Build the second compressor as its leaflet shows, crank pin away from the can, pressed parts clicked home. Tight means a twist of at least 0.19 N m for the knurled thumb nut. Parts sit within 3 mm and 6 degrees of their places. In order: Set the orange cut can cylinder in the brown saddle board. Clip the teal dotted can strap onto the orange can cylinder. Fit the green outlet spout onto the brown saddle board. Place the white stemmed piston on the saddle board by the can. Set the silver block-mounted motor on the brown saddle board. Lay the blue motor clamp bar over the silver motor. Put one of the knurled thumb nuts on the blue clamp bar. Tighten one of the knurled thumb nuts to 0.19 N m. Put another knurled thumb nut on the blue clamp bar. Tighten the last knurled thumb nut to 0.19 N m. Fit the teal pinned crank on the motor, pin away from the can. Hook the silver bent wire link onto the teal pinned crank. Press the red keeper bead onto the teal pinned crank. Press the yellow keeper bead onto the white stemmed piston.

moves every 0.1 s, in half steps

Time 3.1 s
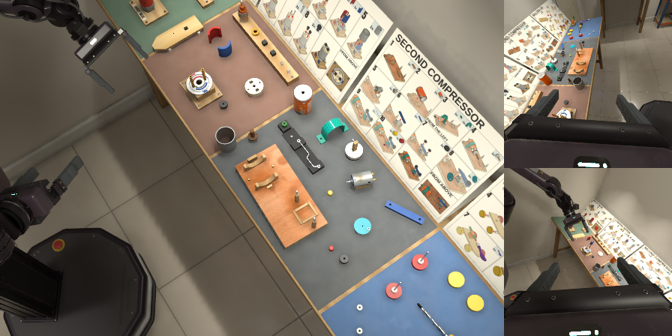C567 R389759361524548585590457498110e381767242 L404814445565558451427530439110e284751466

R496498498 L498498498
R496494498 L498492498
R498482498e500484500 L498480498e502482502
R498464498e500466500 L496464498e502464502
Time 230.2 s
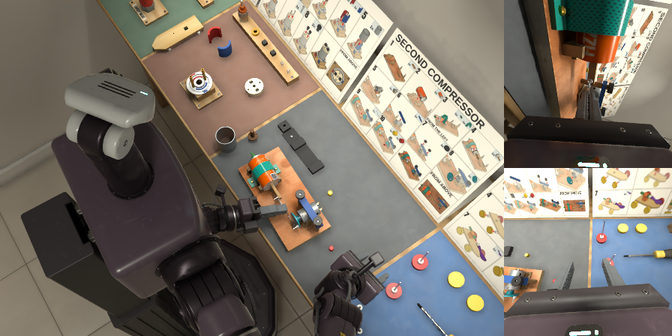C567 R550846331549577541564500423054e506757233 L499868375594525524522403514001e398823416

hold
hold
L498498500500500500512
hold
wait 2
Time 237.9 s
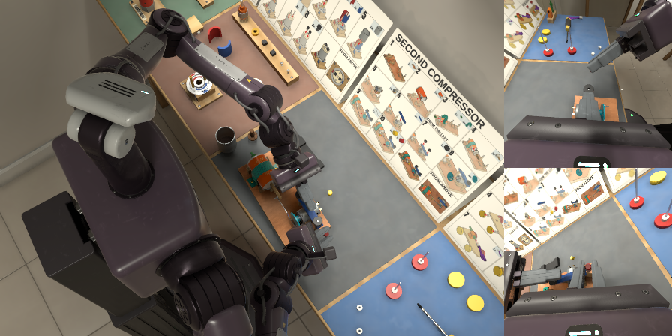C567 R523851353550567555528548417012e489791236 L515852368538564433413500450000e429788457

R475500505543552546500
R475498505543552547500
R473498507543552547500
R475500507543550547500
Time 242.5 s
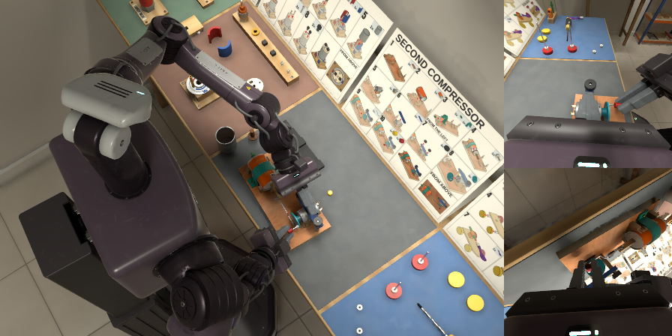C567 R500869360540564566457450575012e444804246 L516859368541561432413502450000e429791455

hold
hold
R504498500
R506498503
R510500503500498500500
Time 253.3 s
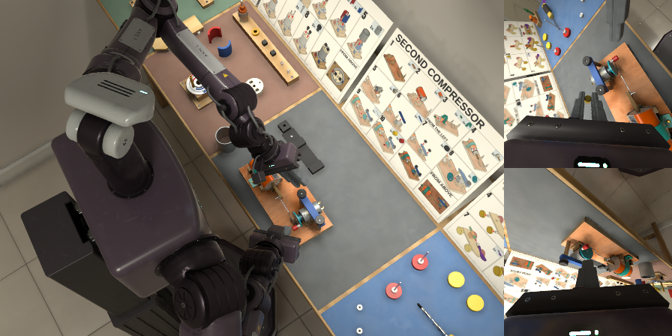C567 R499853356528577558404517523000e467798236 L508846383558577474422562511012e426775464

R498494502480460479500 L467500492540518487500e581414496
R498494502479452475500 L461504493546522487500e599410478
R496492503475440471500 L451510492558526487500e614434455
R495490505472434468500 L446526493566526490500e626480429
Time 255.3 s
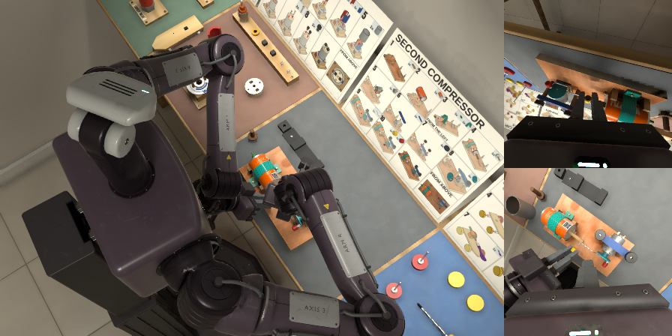C567 R498848371491597524596514477000e537775289 L488867379567572518450526583012e462785437

R499498528499418492500e514458552
R498504530501424494500e508462553
R500514534500432496500e503474557
R502526536500446498500e497492554
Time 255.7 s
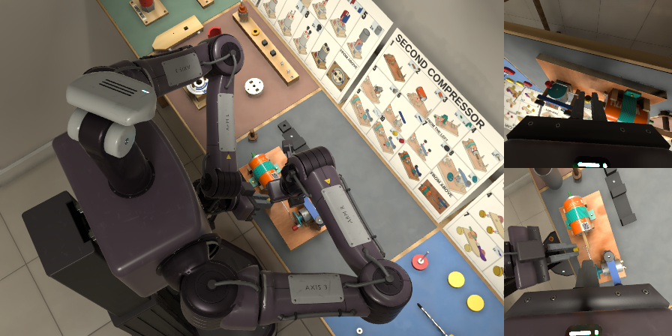C567 R499849377485597517596509528000e539766302 L488867379567572518451526583012e462785437

R501536538502462498500
R502538534502480498500
R499534524
R498520514
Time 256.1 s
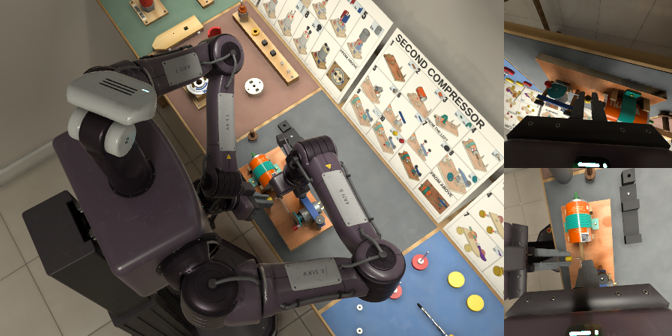C567 R499857385482598513586509550000e537769310 L488867379567572517450526583012e462785437

R500506504500500500500
hold
hold
hold
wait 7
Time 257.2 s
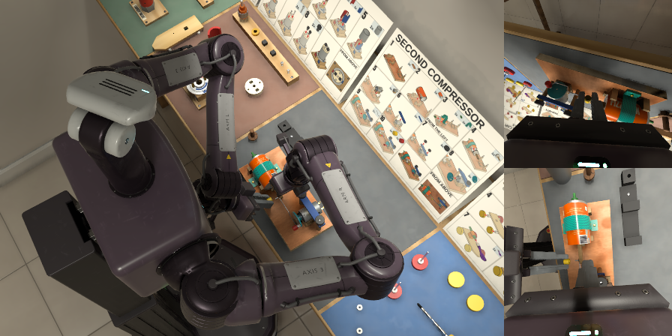C567 R499858386482598513586509551000e537769311 L488867379567572517451526583012e462785437

R498502498 L502504498
R498508500 L506510501
R498518500 L508510501502498500500
R498526498 L506506503
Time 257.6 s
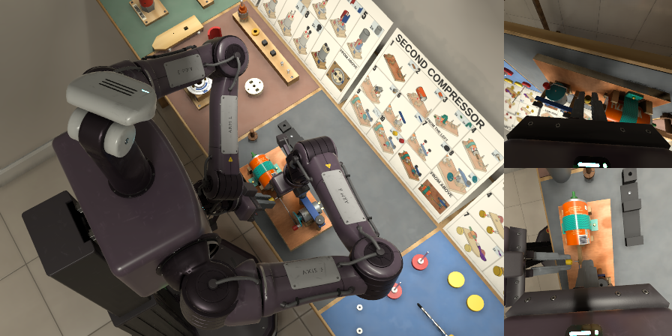C567 R499861386482598513586509551000e537770311 L489868379567572518450525583012e464783435

R498530500 L502502502e518488486
R498530500 Le518488486
R496524498
R496516498
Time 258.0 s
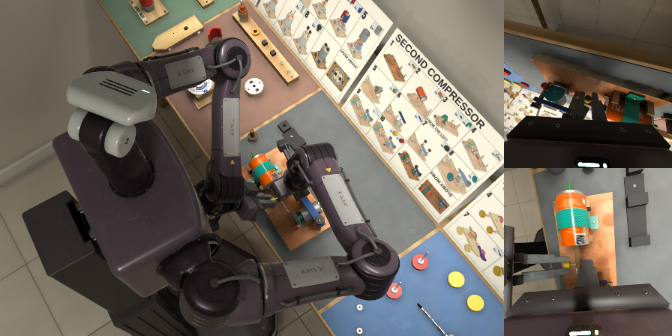C567 R499867386482598513586509551000e536774312 L490869380567572519450525583012e466783434

R496508498
R496502498
hold
hold
hold
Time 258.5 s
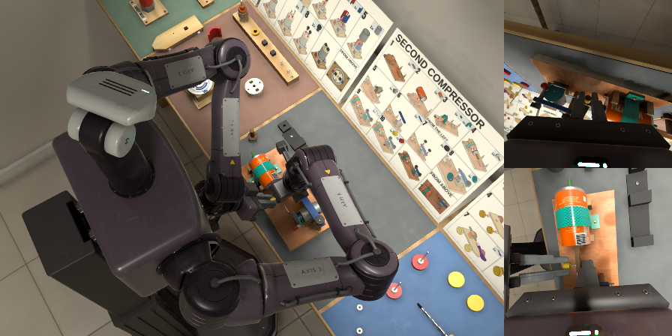C567 R499868385482598513586509551000e536774312 L490869380567572519450525583012e466783434

hold
L496498498
L495498495
hold
L498498498
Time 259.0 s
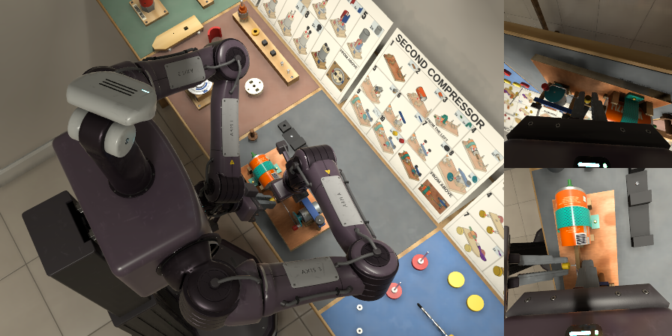C567 R499868385482598513586509551000e536774312 L489869379567572519450525583012e465784434

hold
hold
L500498500
L502498502
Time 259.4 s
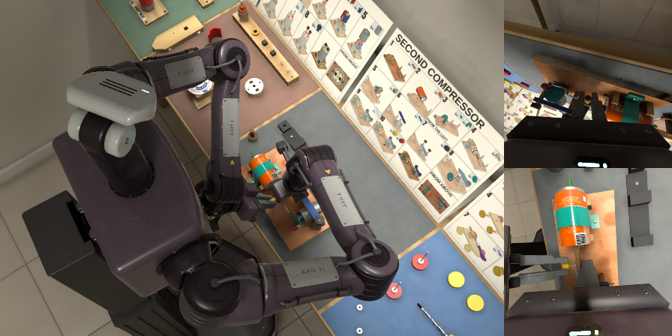C567 R499868385482598513586509550000e536774312 L490869380567572519450525583012e465783434

L505498505
L507498505
L506498503
L504498500
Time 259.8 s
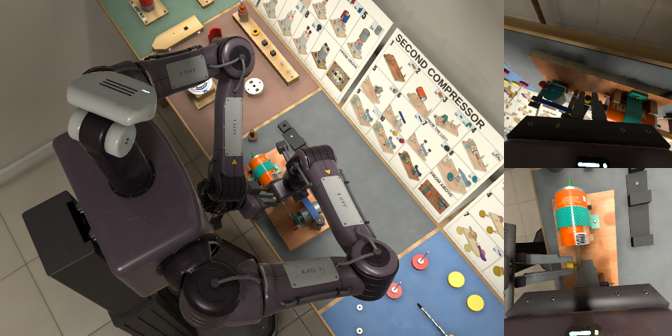C567 R499868385482598513586509550000e536774312 L492869381567572519450525583012e468779432

hold
hold
hold
R494498497 L500498500
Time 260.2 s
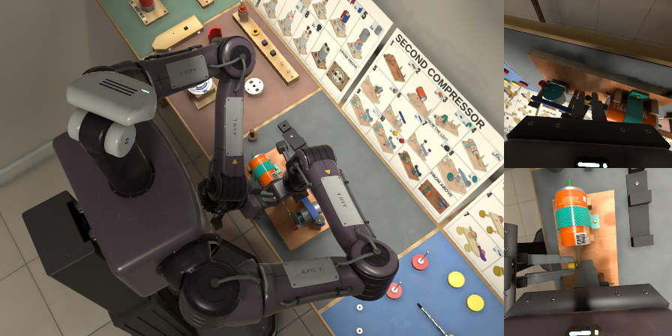C567 R499868385482598513586509551000e536774312 L492869381567572519450525583012e469779432

R493498495 L504498502
R489500493 L507498505
R483500490500498500500 L511498507500500498500
R479500489 L515498510
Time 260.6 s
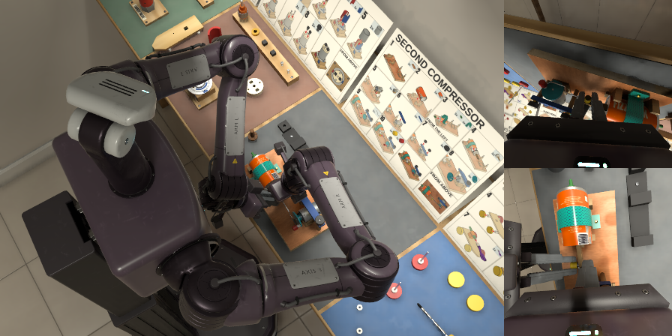C567 R498868385484598515586506550000e536774311 L492869381567572517450526583012e471775431

R479500489 L517498510
hold
R479500489
hold
hold
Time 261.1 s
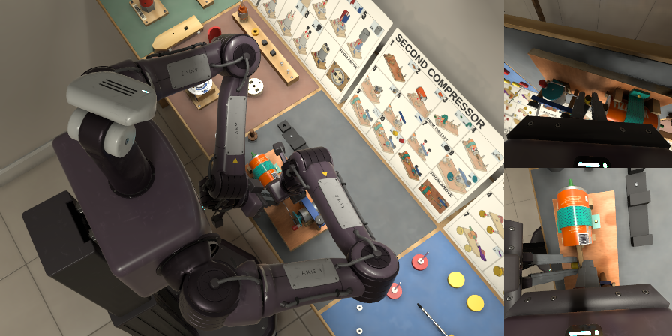C567 R498868385485598515586505550000e536774311 L492869381566573517450526583012e472773430

R481500490 L513500508
R485500492 L509500505
R489500495 L504498502
R494500497 L498498500
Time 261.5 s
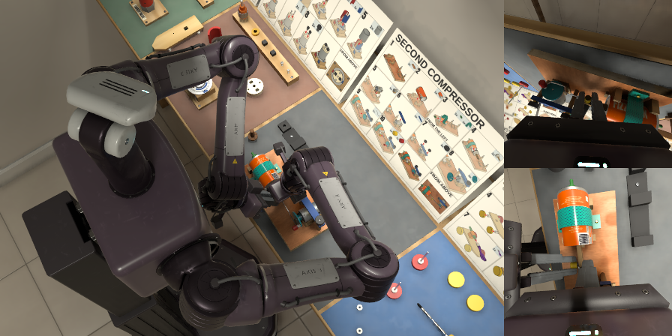C567 R498868385484598515586506551000e536774311 L492869381567572518450526583012e471776431

R500500500 L496498498
R506500503 L495498495
R507498505
R504498502
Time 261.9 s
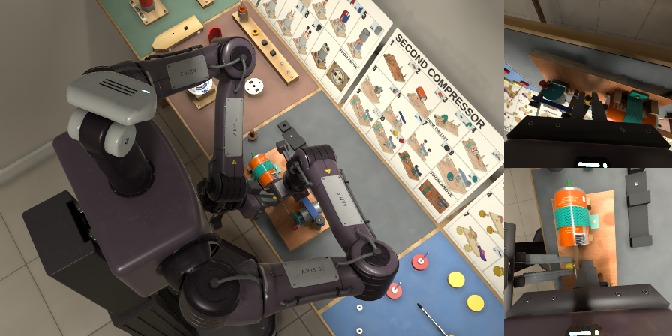C567 R499868386483598514586508551000e536774312 L492869381567572518450526583012e469779432

hold
hold
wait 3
L500500500498500502500
L504500502498500504500
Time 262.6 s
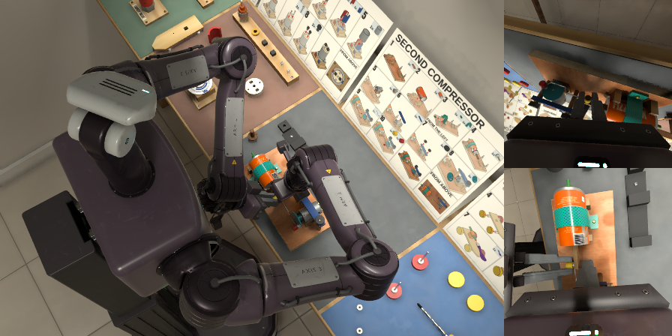C567 R500868386483598513586508551000e536774312 L492869381567572518450526583012e470777431

hold
L500498500500500502511
hold
hold
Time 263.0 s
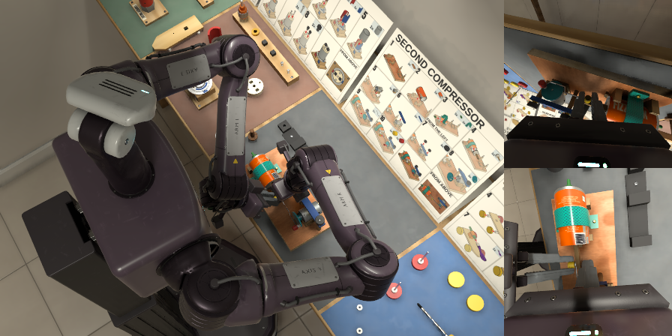C567 R500868386483598514586508551000e536774312 L492869381566573517449526582012e471774430

hold
hold
hold
R498498500
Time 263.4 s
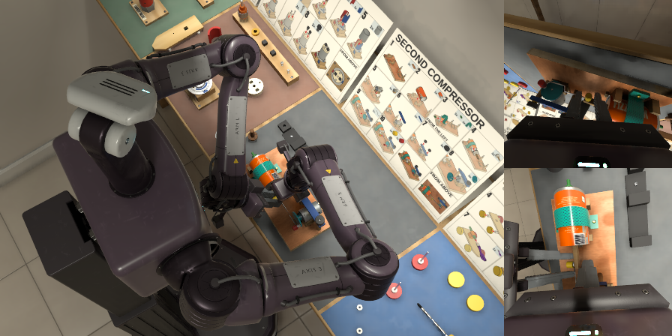C567 R500868386483598514586508551000e536774312 L492869381566573517450526583023e472774430

hold
hold
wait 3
L494502497
L493504495
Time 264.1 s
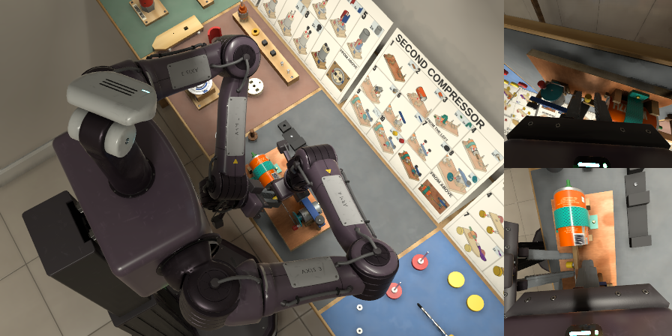C567 R500868386483598514586508551000e536774312 L492870381566573517450526583023e472774430

hold
hold
hold
L498498500500500500477
hold
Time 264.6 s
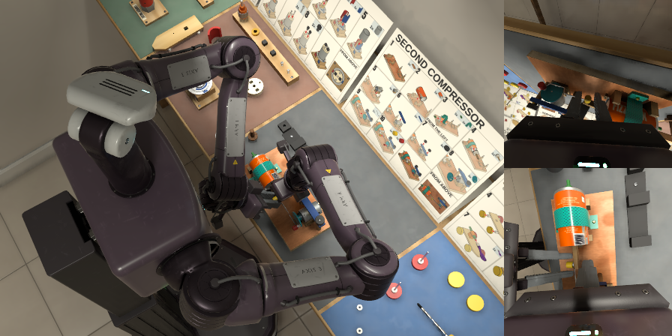C567 R500868386483598514586508551000e536774312 L492870381566573517450526583023e472775430

L496498498
hold
hold
hold
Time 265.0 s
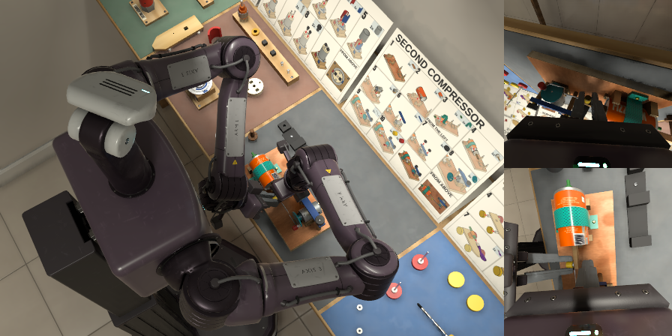C567 R500868386483598514586508551000e536774312 L492870381566573517450526583012e471775430

hold
hold
L498496498494498501500
L498494498489496505500
L498494498489496505500
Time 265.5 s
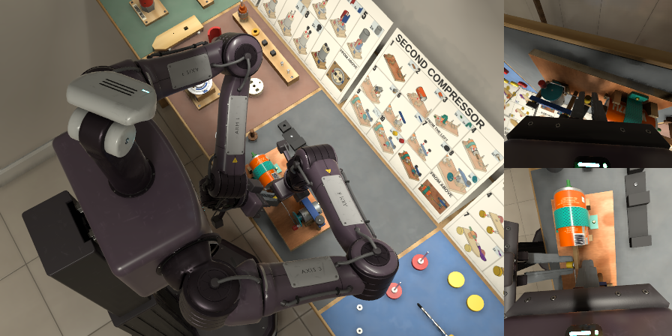C567 R500868386483598514586508551000e536774312 L492870381565574516449528581012e473770429

L498496498491498505500
L496498498494500503500
L496498498
L496498498500500500500
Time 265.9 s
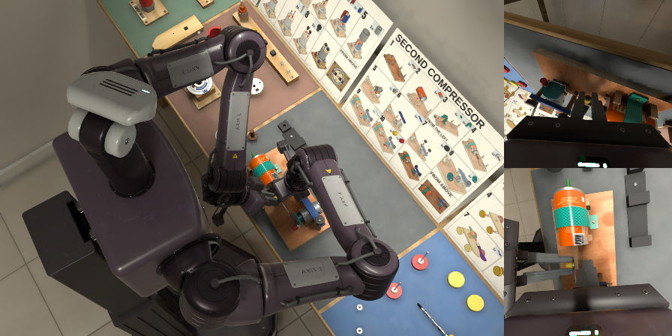C567 R500868386483598514586508551000e536774312 L492869381563577512447531579012e475764428

L498498498500500500511
hold
hold
hold
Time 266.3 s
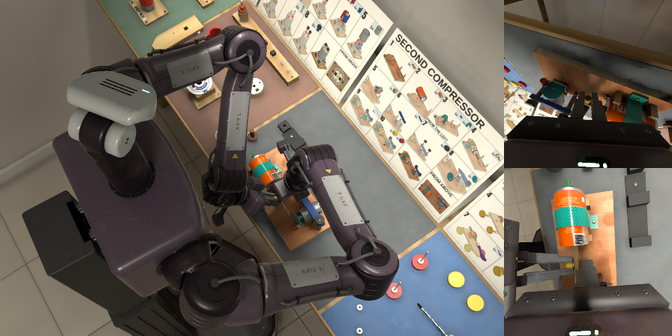C567 R500868386483598514586508551000e536774312 L492869381563577512447531579012e475764428

hold
hold
hold
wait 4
R498492500 L494494497
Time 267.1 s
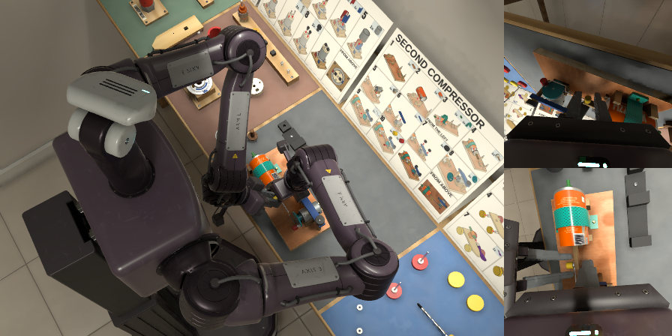C567 R500868386483598513586508551000e536774312 L492869381563577512447531579023e475764428

R498482498 L488488497
R498466498 L480476496
R500450496500500500540 L474464495
R503430490500502500540 L473456491e443568554
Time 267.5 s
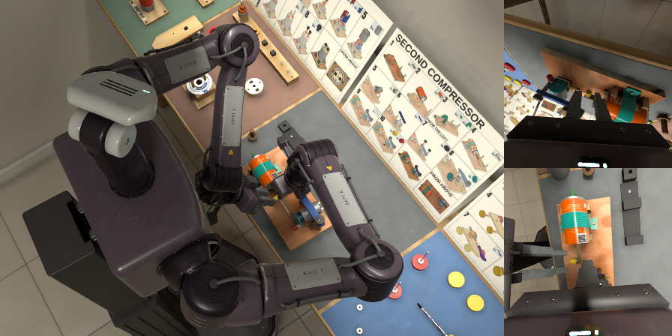C567 R500859385483598514586508551000e537771311 L488863380562577512447531579023e471769434

R506416483500500500540 L473454489e408610563
R511414477500500500540 L479460491e389614555
R511422475498500500540 L486472500e397584536
R508444481498500500540e508456483 L492486503
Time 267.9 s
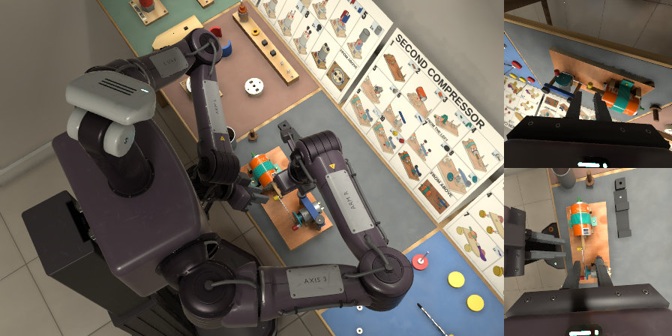C567 R502843381483598514586508551028e540761304 L484856379562577512447531579023e448791445

R506464487500500502540e505458491 Le485510504
R505482493500500502528 Le506492499
hold
R498500498 L498498498
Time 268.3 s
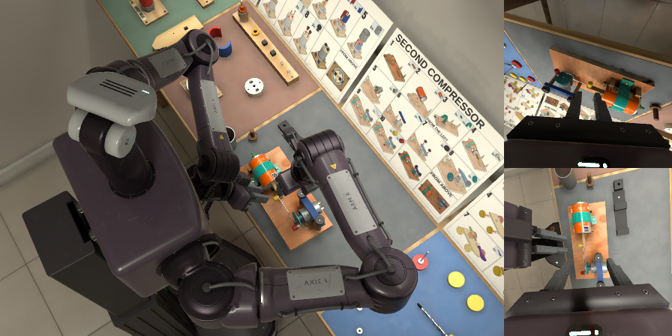C567 R504838379482597514586509550070e540756302 L484856379563577512447531579023e446793446

hold
hold
hold
hold
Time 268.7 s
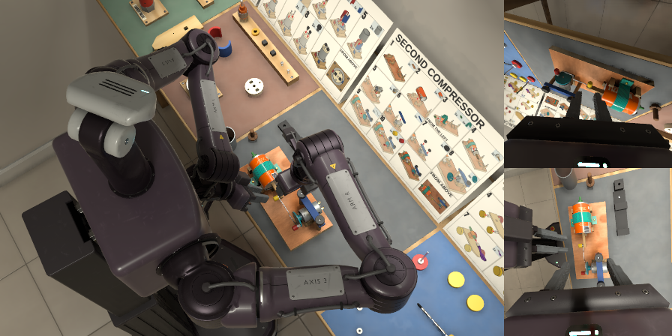C567 R503838379482597514586509550070e540756302 L484856380563577512447531579023e446793446

hold
hold
hold
hold
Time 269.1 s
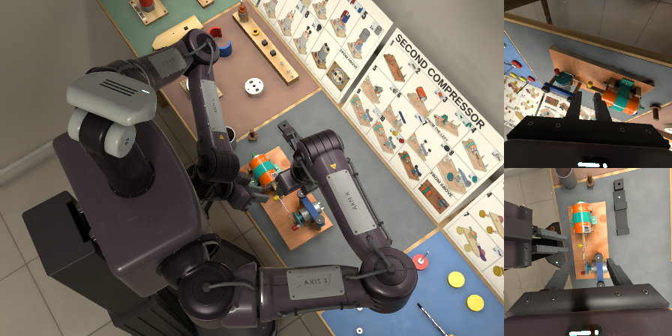C567 R503838379482597514586509550070e540756302 L484856380563577512447531579023e446793446

done
